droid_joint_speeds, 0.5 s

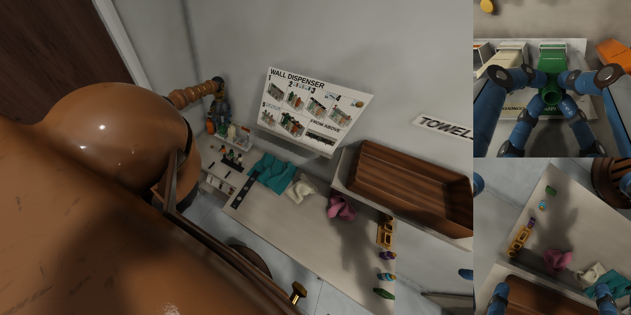R joints 83 74 -70 127 88 -115 -49, 487 -453 468, 0 0 -100, 0 100 0, 195, tips 0 -110 179, 109 0 179, 0 109 179, -109 0 179. L joints 73 73 -93 60 77 -79 -45, 636 759 184, 1 0 -100, -84 54 -1, 26, tips 0 23 178, 23 1 178, 0 -22 177, -23 0 177. Torso joints 510. Base. Head 45 53. Camera 88 54 946, 42 42 -80, 71 -70 0

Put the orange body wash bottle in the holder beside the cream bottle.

[0.00, 0.00, 0.00, 0.00, 0.00, 0.00, 0.00, 0.00, 0.000, 0.000, 0.000, 0.000, 0.000, 0.000, 0.000, 0.000, 0.000, 0.000, 0.000, 0.000, 0.02, 0.01, 0.02, 0.03, 0.01, -0.02, 0.01, 0.78, 0.000, 0.016, 0.002, 0.015, -0.002, 0.001, 0.000, -0.014, 0.001, -0.015, 0.000, 0.001, 0.000, 0.000, 0.000, 0.000, 0.00, 0.00]
